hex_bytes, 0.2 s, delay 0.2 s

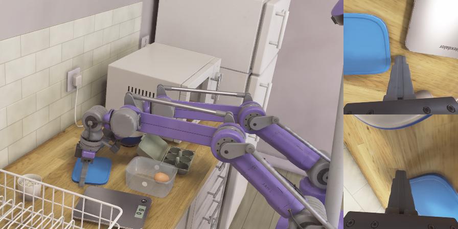R -184 835 1429, -55 82 13, 59 50 -64, 0. L -195 839 1212, -14 99 -4, 12 -3 -99, 0. Camera 1771, 5 42 91, 99 -12 0

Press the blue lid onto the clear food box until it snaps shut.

7BF8367EE800800800FDB8067B1808800800800FFF
